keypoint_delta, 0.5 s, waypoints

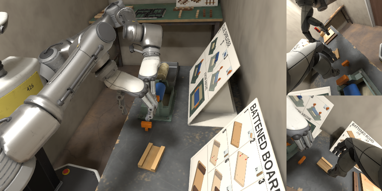R -57 428 528, 0 100 0, 97 0 -23, 61, tips 12 12 134, 25 89 136, 6 89 136, -11 90 131. L -20 486 676, 8 99 -15, 23 12 96, 31, tips 15 -28 134, 25 -74 135, 7 -74 135, -11 -74 131. Camera 611, -5 58 82, 100 9 0

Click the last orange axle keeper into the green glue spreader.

R500500500496500501505500499t500499500i500500500m500500500r500500500 L494563454477502512475501503t500500500i500500500m500500500r500500500
